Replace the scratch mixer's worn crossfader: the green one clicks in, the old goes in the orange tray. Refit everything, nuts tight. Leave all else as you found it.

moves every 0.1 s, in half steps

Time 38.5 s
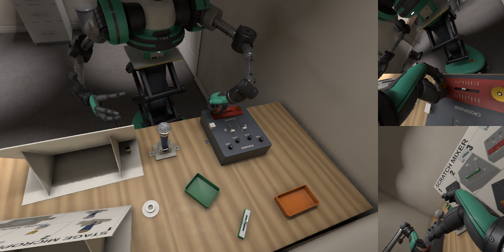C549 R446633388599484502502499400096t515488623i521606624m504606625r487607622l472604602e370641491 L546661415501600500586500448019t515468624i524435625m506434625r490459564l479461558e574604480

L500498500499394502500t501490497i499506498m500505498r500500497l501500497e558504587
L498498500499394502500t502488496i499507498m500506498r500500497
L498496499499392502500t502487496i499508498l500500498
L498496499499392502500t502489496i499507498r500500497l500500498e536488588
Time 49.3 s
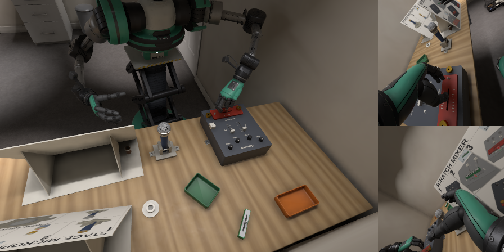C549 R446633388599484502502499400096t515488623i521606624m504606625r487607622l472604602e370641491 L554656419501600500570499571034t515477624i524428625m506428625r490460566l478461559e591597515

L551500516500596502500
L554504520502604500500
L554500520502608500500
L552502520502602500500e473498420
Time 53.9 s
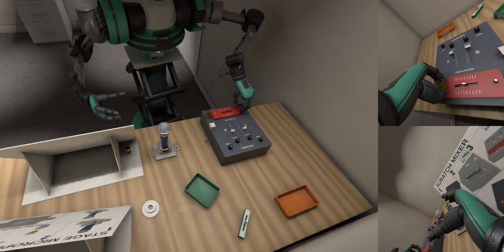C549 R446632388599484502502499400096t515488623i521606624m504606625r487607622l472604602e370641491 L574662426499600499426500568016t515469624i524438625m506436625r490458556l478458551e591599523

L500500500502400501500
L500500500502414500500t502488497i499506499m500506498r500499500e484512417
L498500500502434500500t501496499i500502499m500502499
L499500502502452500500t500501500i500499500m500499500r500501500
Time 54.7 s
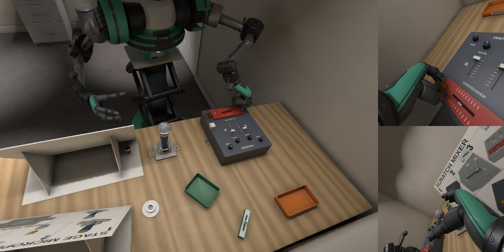C549 R446632388599484502502499400096t515488623i521606624m504606625r487607622l472604602e370641491 L574662426500600500400500509023t514472624i525434625m506433625r490458556l478458551e587603504

Li499494500r500502503l500500503
Li499496500r500501506l500501504
L500498500500502498500r500501504
L502498500500512498500r500500503l501502504
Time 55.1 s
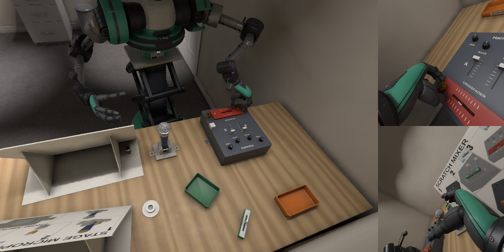C549 R446632388599484502502499400096t515488623i521606624m504606625r487607622l472604602e370641491 L574662426500600500401500511032t514476624i524429625m506430625r490460561l478460555e587603504

L502500500500528500500t501501500r500500502
L502500500500562500500r500500502l501501503
L502500500500596500500r500500502e521476588
L502500501500614500500r500500502l500500502
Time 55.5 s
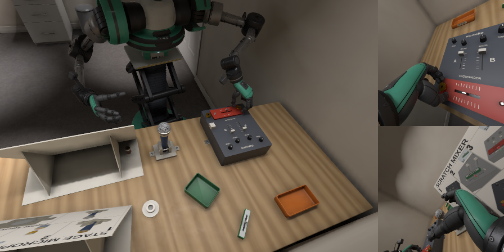C549 R446633388599484502502499400096t515488623i521606624m504606625r487607622l472604602e370641491 L574662426500600501420499560033t515477624i524429625m506430625r490460564l479461559e590601515

L502498501498616499500r500500502
L502498501498606499500
L502498500498594500500e500482551
L502498500498588500500
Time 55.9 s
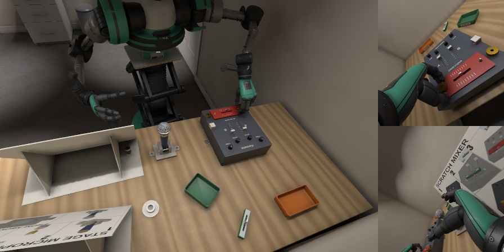C549 R446632388599484502502499400096t515488623i521606624m504606625r487607622l472604602e370641491 L575662426500600501482499598033t515477624i524429625m506430625r490460566l478461560e591597530

L502496500498584500500
L502498500498580500500
L502498500498578500500
L500498500500582500500
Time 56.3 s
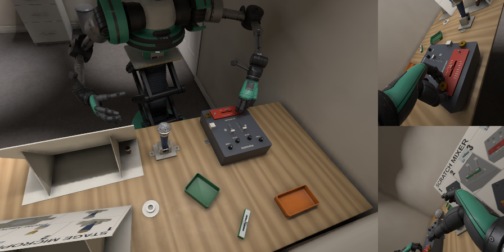C549 R446632388599484502502499400096t515488623i521606624m504606625r487607622l472604602e370641491 L575662426501600500541499591033t515477624i524429625m506430625r490460566l478461560e591597530

L500500500500586502500
L500500498500594502500
L500500500500604500500
L500500500500614500500e484512399
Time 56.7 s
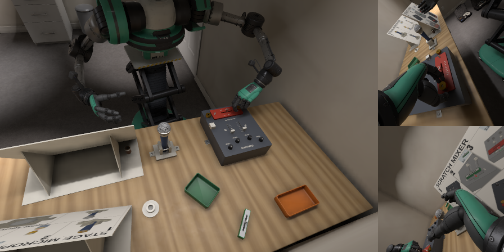C549 R446632388599484502502499400096t515488623i521606624m504606625r487607622l472604602e370641491 L575662426500600500591500542033t515477624i524429625m506429625r490460566l478461560e590601517

L500500500500618500500
L500498498500610498500t500496500i500505500m500505500
L498500500501596498500e468496409
L498500500503576497500t500496500i500505500m500505500
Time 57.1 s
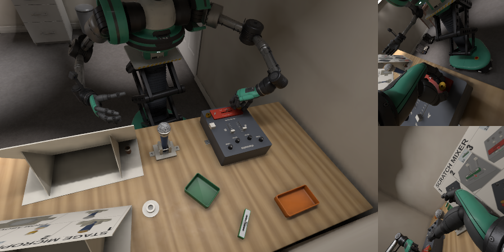C549 R446633388599484502502499400096t515488623i521606624m504606625r487607622l472604602e370641491 L575662426499600499595501468025t515474624i524434625m506434625r490460566l478461560e585602496

L500498500501556498500t500496500i500505500m500505500
L502498501501536498500i500505500m500505500
L502500501501516498500t500497500i500505500m500503500
Lt499500500i500501499m500502499
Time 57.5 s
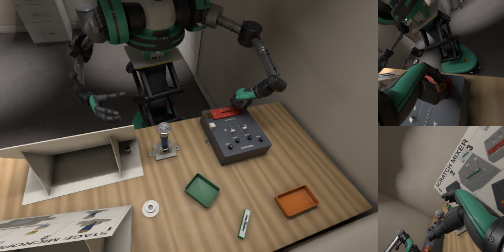C549 R446632388599484502502499400096t515488623i521606624m504606625r487607622l472604602e370641491 L575662426500600500585500448020t515472624i524437626m506437626r490460566l478461560e581601489

Lt500493499i499503499m500504498r500500499l501500499
Lt501487496i499506498m500507497r500500497l501500497
L502500500500476500500t502483495i499509497m500509496
L502500500500436500500t501485495r500500497l501500497
L502500501500406500500t501485495i498510497m499511496r500500497l501500497e536500580
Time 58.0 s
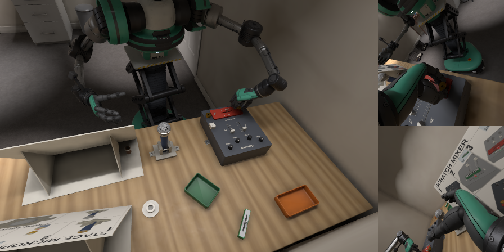C549 R446633388599484502502499400096t515488623i521606624m504606625r487607622l472604602e370641491 L575662426500600500594500467017t515469624i524438625m507437625r490460563l479461557e584602494

L502498501500394500500
L502498500500392502500r500500497l500500498
L502498500499392502500r500499497l500500498e524488601
L502498500498392500500
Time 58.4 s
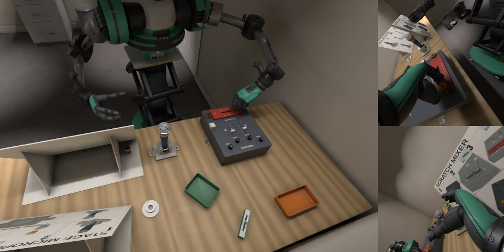C549 R446632388599484502502499400096t515488623i521606624m504606625r487607622l472604602e370641491 L575662426501600501591499542017t516469624i524437625m506438625r490460559l479461554e590601514

L502498500498394500500m500509496r500499498l500499498
L502498500496400501500
L502498500496410501500
L502500500499418502500r500499499l500499499
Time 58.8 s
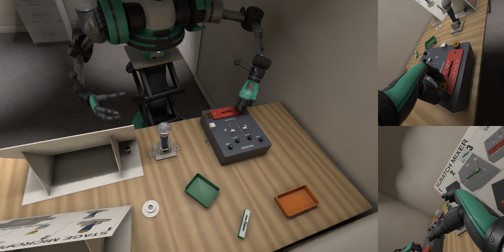C549 R446632388599484502502499400096t515488623i521606624m504606625r487607622l472604602e370641491 L575662426500600501540499592017t516470624i524438625m506438625r490459557l479460552e591598529

L502500500499422502500
L502500500500422500500
L500500500500418500500m500508497r499498499l500499499e499516494
L501500498500410500500
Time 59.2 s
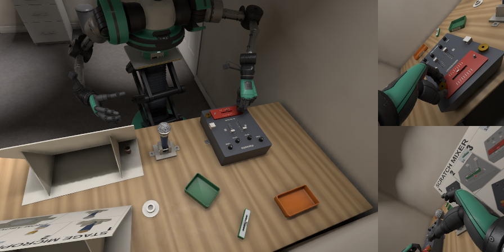C549 R446632388599484502502499400096t515488623i521606624m504606625r487607622l472604602e370641491 L574662426500600501482499598017t516470624i524438625m506438625r490458556l478459551e591598531

L501500498498402500500
L500500498498398500500
L500500498500396500500
L500500498502402500500
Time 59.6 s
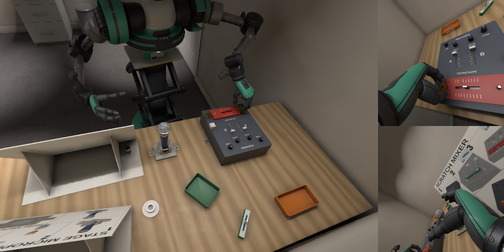C549 R446632388599484502502499400096t515488623i521606624m504606625r487607622l472604602e370641491 L575662426499600499421500561017t516471624i524439625m506438625r490457556l478458550e590603519

L498500499502414500500t500486496i499506498m500506498e484512415
L498500500502432501500t500495499i500502499m500502499
L498500500502450501500t501500500i500499500m500499500
L498500500502472500500t501501500i500499500
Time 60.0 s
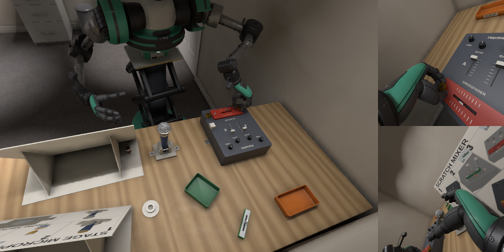C549 R446632388599484502502499400096t515488623i521606624m504606625r487607622l472604602e370641491 L575662426500600500401500514019t515472624i524438625m507437625r490457556l478458550e587606506

L498500500502492500500t501502500i500498500m500499500
L500500500500512500500t501502500i500498500m500499500
L500500500500530500500t501505500i500494500m500494500r500501501l500500501
L500500500500562500500t500504500i500493500m500493499r500502504l500502504e517480554
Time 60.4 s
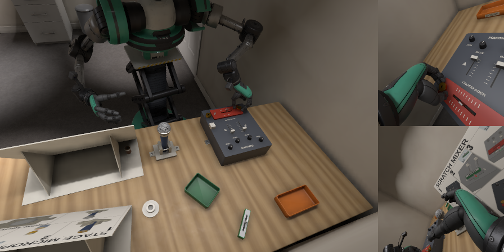C549 R446632388599484502502499400096t515488623i521606624m504606625r487607622l472604602e370641491 L574662426500600500402500520025t516474624i524435625m507434626r490457556l478458551e588606507

L502500500500596500500m500495500l501503504
L502498501500614500500r500501506l501501503
L501498504500616498500l501500502
L500496502498606499500r500500502l500500502e503476573
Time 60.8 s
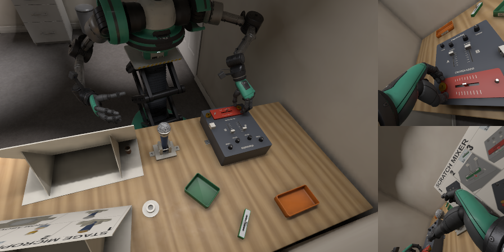C549 R446632388599484502502499400096t515488623i521606624m504606625r487607622l472604602e370641491 L575662426500600502443499582033t516477624i524429625m507429626r490459562l478460555e591601525

L500496500498596500500r500500502
L502498500498588500500r500500502l500500502
L502498500498582500500e501488512
L504498499498580500500r500500502l501500502
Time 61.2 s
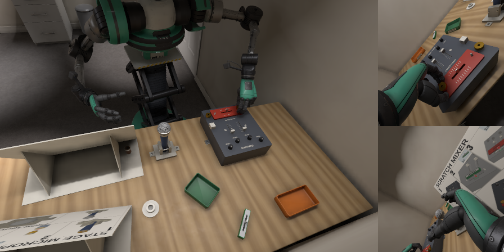C549 R446632388599484502502499400096t515488623i521606624m504606625r487607622l472604602e370641491 L574662426501600501505499600033t515477624i524429625m507429626r490459564l478460557e591598531

L504498499498580500500
L501498498499582502500
L500498500500584502500r500501501l500500501
L500498500500594500500
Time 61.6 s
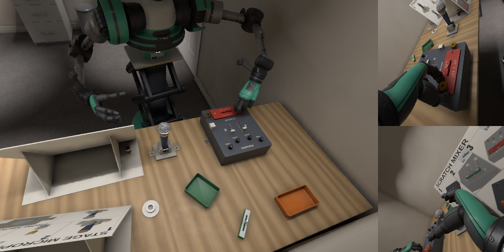C549 R446632388599484502502499400096t515488623i521606624m504606625r487607622l472604602e370641491 L575662426501600500561499579033t515477624i524429625m507429626r490459566l479461559e591599525

L500500500500606500500e492514416
L500500498500614500500
L500500498500616500500
L498500500502610500500t500496500i500505500m500506500e467502397
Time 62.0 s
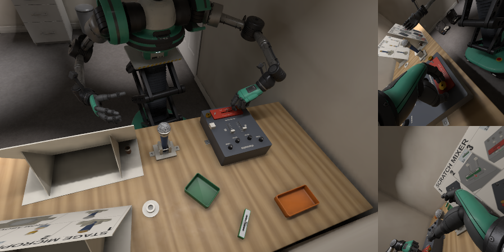C549 R446632388599484502502499400096t515488623i521606624m504606625r487607622l472604602e370641491 L575662426500600499599500511033t515477624i524429625m507429626r490460566l478461559e588603506

L498500500501596498500
L500500500501576498500i500505500m500506499
L500500502501556498500t499497500i500505500m500506499
L502500501501536498500t499497500i500505500m500503500
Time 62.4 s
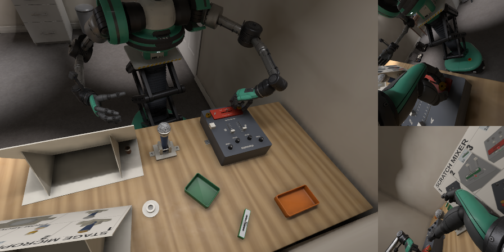C549 R446633388599484502502499400096t515488623i521606624m504606625r487607622l472604602e370641491 L575662426499600499589501454023t515473624i524435625m507436625r490460566l478461559e582602491

L502500501501516498500t500497500i500505500m500499500
Lt500496500i499500500m500499500
Lt500498500i499502499m500503499
Lt501493498i499505498m500507498r500499498l501500499
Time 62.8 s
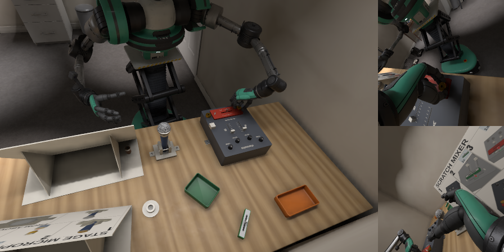C549 R446632388599484502502499400096t515488623i521606624m504606625r487607622l472604602e370641491 L575662426500600500585500448020t515471624i524436626m507435626r490460566l478461559e581602489

Lt501490497i499508498m499509497r500500497l501500497
L502500500500494500500t501488496i499509497m499510496r500500497
L502500500500456500500t501486496r500500497l501500497e518496531
L502498500500416500500m500510496r500500497
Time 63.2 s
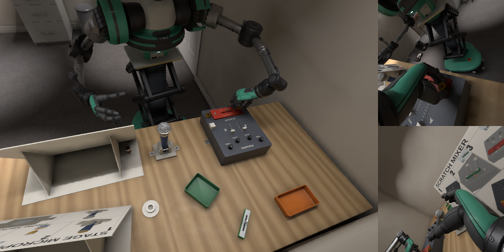C549 R446633388599484502502499400096t515488623i521606624m504606625r487607622l472604602e370641491 L575662426500600500594500467017t514469624i525438625m506437625r490460562l479460556e583602492

L502498500500396500500i498508498r500500497l500500498
L501496498499392502500r500500497l500500498
L501496498499392502500t502486496l500500498e528488600
L501496498498392500500r500499497l500499498
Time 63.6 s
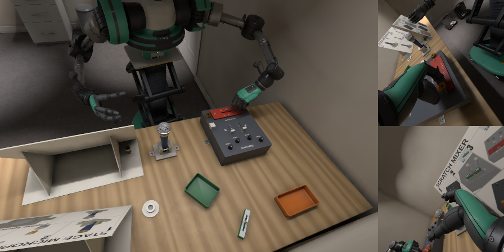C549 R446632388599484502502499400096t515488623i521606624m504606625r487607622l472604602e370641491 L575662426500600501591499542017t515469624i524438625m506437625r490460559l479460553e590602511

L501496498498394500500
L502496500499396502500
L501496498497404503500i498509497m500508497r500499498l500499499
L501496498496414501500
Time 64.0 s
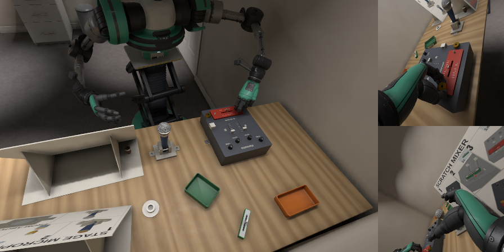C549 R446632388599484502502499400096t515488623i521606624m504606625r487607622l472604602e370641491 L575662426500600501540499592017t516470624i524438625m506438625r490459557l478459552e591599528

L502496500498420500500
L502498500500422500500t500485495r500498499l500499499
L500498498500420500500
L500498500498414500500
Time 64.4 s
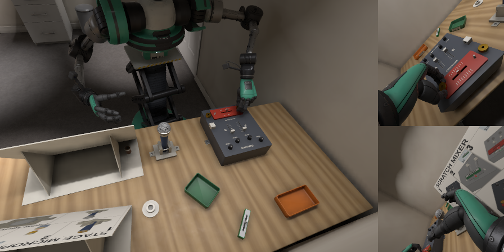C549 R446632388599484502502499400096t515488623i521606624m504606625r487607622l472604602e370641491 L574662426500600501482499598017t514470624i524439625m507438625r490457556l478458551e591598531

L501498498498406500500
L501498498500400500500
L500498498500396500500e495514421
L500498500500398500500
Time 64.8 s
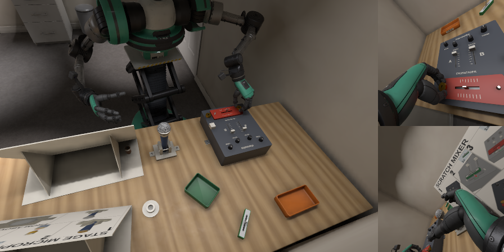C549 R446632388599484502502499400096t515488623i521606624m504606625r487607622l472604602e370641491 L574662426500600500421500561017t514470624i524439625m507438625r490457556l478458551e591601521

L500498500500408500500
L500500500502422500500t502491498i499504499m500504498e485512428
L498500500502440501500t500499500i500501500m500501500
L498498500502462501500t500501500i500499500m500499500
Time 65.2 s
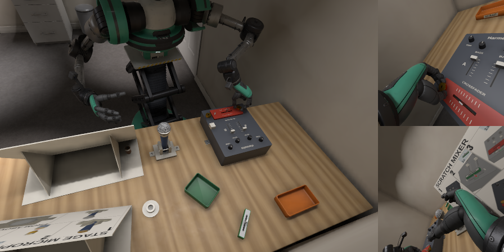C549 R446632388599484502502499400096t515488623i521606624m504606625r487607622l472604602e370641491 L574662426500600499401500514019t513471624i524438625m507436626r490457556l478458551e588604506

L498500500502482500500t500501500i500498500m500499500
L498500500502502500500t501502500i500498500m500498500
L498500500500520500500t501502500i500497500m500498500
L500500502500544500500t501505500i500493500m500493499r500501502l500501501
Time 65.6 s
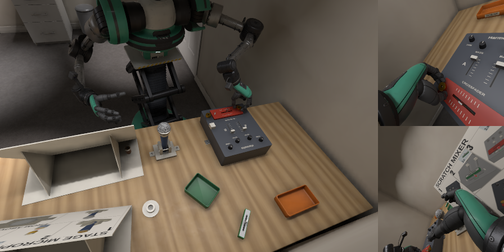C549 R446633388599484502502499400096t515488623i521606624m504606625r487607622l472604602e370641491 L574662425500600500402500520024t514473624i524435625m507434626r490457556l478458551e588604505

L502500501500580500500t501504500r500502506l501503503
L502498501500606500500r500501505l501502506e519476594
L502498501500616498500m500499500r500501503l500501504
L500498502498612499500r500502504l500500502
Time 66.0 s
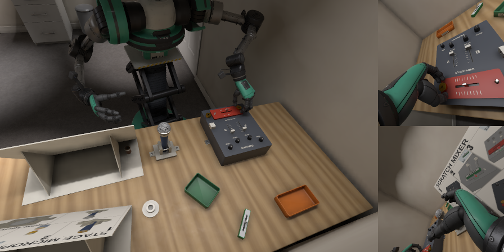C549 R446632388599484502502499400096t515488623i521606624m504606625r487607622l472604602e370641491 L575662426500600501442499582033t514477624i524430625m507428625r490459561l478460556e591600522

L500498502498602500500l500500502e502476559
L502498500498592500500
L501496498498586500500r500500502
L502496500498580500500l500500502
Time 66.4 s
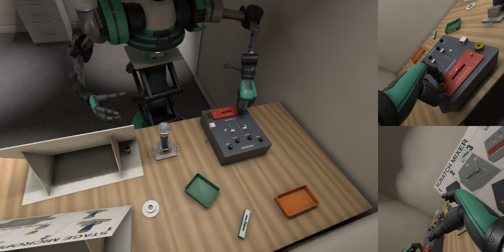C549 R446632388599484502502499400096t515488623i521606624m504606625r487607622l472604602e370641491 L574662426501600501505499600033t514477624i524430625m507429625r491461565l478460558e591597531

L502496500498578500500
L502498500498580500500r500499501
L501500498500584502500l501501501
L501500498500588502500
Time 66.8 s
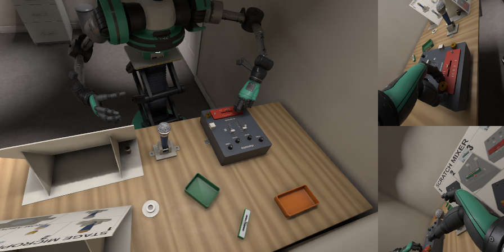C549 R446632388599484502502499400096t515488623i521606624m504606625r487607622l472604602e370641491 L575662426500600501561499579033t514477624i524430625m507429625r491460566l479461560e591598526

L500498500500600500500e495512427
L500498500500610500500
L500498498500616500500
L498502500500616500500t501498500i500503500m500502500e471506390
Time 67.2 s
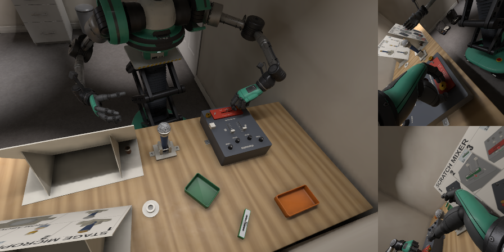C549 R446632388599484502502499400096t515488623i521606624m504606625r487607622l472604602e370641491 L575662426500600499599501511033t514477624i524430625m507429625r491460566l479461560e589602508

L498502500500604498500t501496500i500505500m500504500
L500498500501586498500i500505500
L500498500501566498500t500496500i500505500m500504500
L500500502501548498500t500497500i500505500m500504500
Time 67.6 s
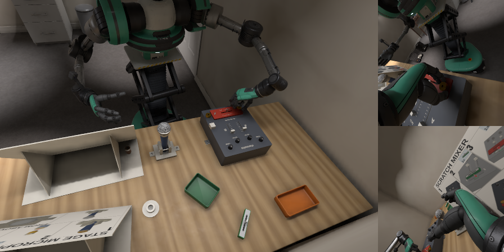C549 R446632388599484502502499400096t515488623i521606624m504606625r487607622l472604602e370641491 L575661426499600499589501454023t515472624i524436626m507433625r491460566l479461560e583602492

L502500501501526498500t500497500i499506500m500504500
Lt500497500i499500499m500504500
L502500500t500501500i499499499m500504500
Lt500495499i499506498m499502499r499500499l500500499
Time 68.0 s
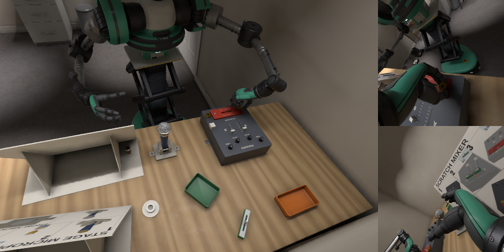C549 R446632388599484502502499400096t515488623i521606624m504606625r487607622l472604602e370641491 L575661426499600500585500448021t515472624i524436625m507436626r491460566l479461560e581602489

Lt501490497i499509498m499504498r500500497l500500497
Lt501487496i499510498m499506497
L500500500500476500500t502485495i499510497m500507497r500500497l501500497e510494514
L500500500500434500500t501488497i499509498m500506498r500500497l501499497
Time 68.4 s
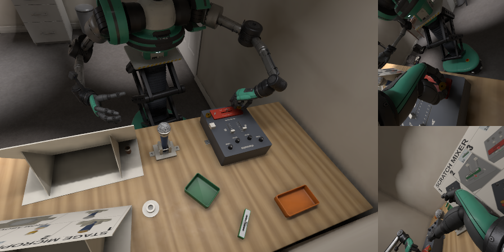C549 R446632388599484502502499400096t515488623i521606624m504606625r487607622l472604602e370641491 L575662426500600500591500459017t515469624i524438625m506437625r490460563l479461556e582601490

L502498500500404500500t501490498i498508498m500505499
L502498500500394500500t501488497i498509497m500506498r500500497l500500498
L502498500499392502500t502486496i498510497r500500497l500500498e531494602
L501498498499392502500m500507497l500500498
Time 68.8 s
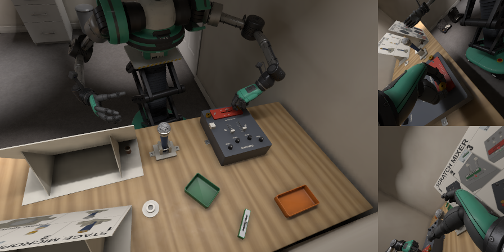C549 R446632388599484502502499400096t515488623i521606624m504606625r487607622l472604602e370641491 L575662426500600501594499534017t515469624i525438626m507436625r491460559l479460553e589601509

L502498500499394502500r499499498l500499498
L502500500498396500500i497511496r499499498
L502498500498402500500
L502498500498410500500e502478551
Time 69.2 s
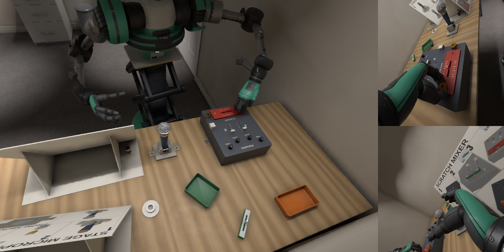C549 R446632388599484502502499400096t515488623i521606624m504606625r487607622l472604602e370641491 L575662426500600501547499588017t516470624i524438626m507437625r490459557l479460552e591599526

L502500500498416500500m499506498r500499499l500499499
L502500500498420500500
L500500500498422500500
L500500498500420500500t501485495m500505498r500498499
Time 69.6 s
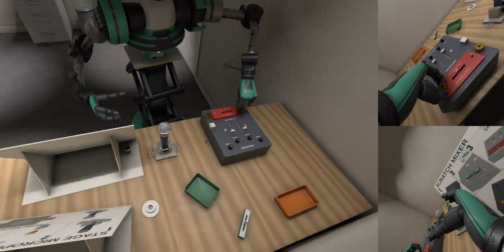C549 R446632388599484502502499400096t515488623i521606624m504606625r487607622l472604602e370641491 L574662426500600501490499599017t515470624i524438625m506438625r490458556l478459551e591596531

L501500498500412500500
L501500498498402500500
L500500498498396500500
L500500498500394502500
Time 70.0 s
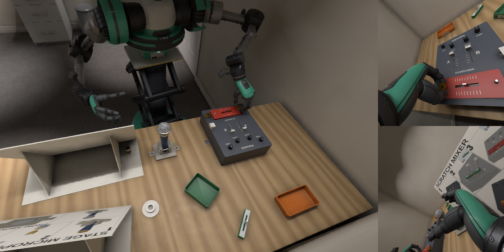C549 R446632388599484502502499400096t515488623i521606624m504606625r487607622l472604602e370641491 L574662426500600500427500568017t515470624i523439625m506438625r490457556l478459551e591599523

L500500498500402502500e490512414
L500500500502414500500t501487497i499508498m500504499
L498500500502432500500t501495499i500503500m500501500
L498500500502450501500t501500500i500499500m500499500
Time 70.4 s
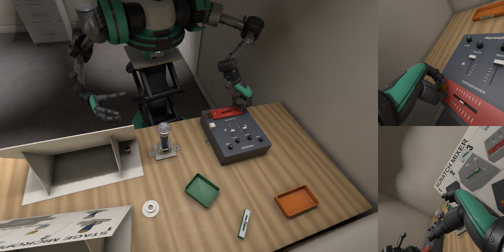C549 R446632388599484502502499400096t515488623i521606624m504606625r487607622l472604602e370641491 L574661426500600499401500517018t514471624i524438626m506437625r490457556l478459551e589602507

L498502500502474501500t501501500i500498500
Lt501502500m500499500
L498500500502510500500t501502500i499498500m500498500
L500500500500528500500t500505500i499494500m500495500r500501501l500500501
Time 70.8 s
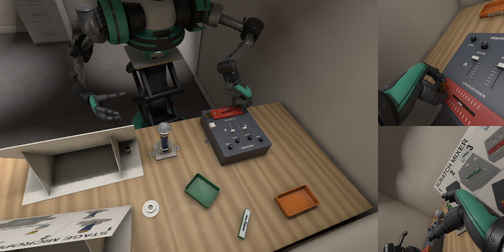C549 R446632388599484502502499400096t515488623i521606624m504606625r487607622l472604602e370641491 L574662425500600500401500515024t515473624i523435626m506434625r490457556l478459551e588603504

L502500500500562500500t500504500i500492499m500494500r500502504l500501503
L502498501500596498500r500501503e518480584
L500498502500614498500i500498500r500501506l501502506
L500498502500618500500l500500504
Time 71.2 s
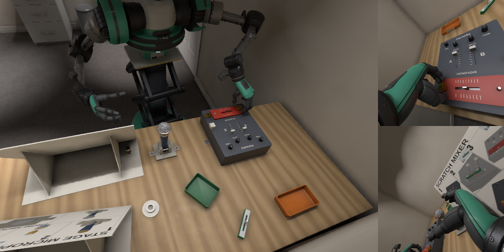C549 R446632388599484502502499400096t515488623i521606624m504606625r487607622l472604602e370641491 L574662426500600501434499575033t515477624i523429625m506429625r490459561l478461556e591600520

L500498502498608500500l500500503
L502496500496594501500r500500502l500500502e501480553
L502498500498588500500r500500502l501501502
L502496500498584500500r500500502l501500501
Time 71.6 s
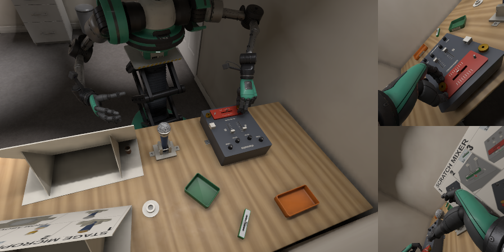C549 R446632388599484502502499400096t515488623i521606624m504606625r487607622l472604602e370641491 L574662426500600501498499600033t514477624i523429625m506429625r490459564l479461559e591597531

L502498500498580500500l501500501
L504496499498578500500r500501501l500500501
L501498498498582500500
L500498498498584500500
